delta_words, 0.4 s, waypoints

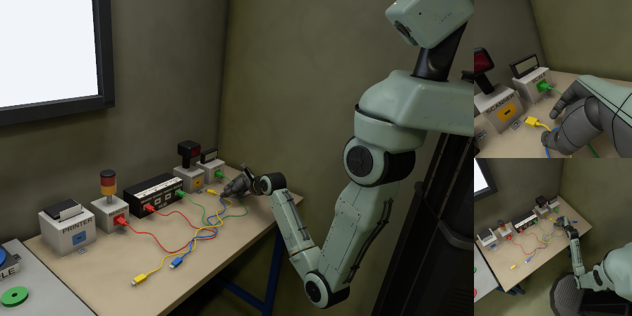R 20 632 1129, -72 67 19, 24 -2 97, 14, tips 19 33 149, 20 80 150, 8 52 89, -13 48 80. Base. Camera 666, 4 40 92, 99 -10 0

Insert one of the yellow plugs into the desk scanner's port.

R left 46 down 17 away 24 tipnear 1 cw 13 open 1t500500500i500498500m500500500r500500500 B500500500
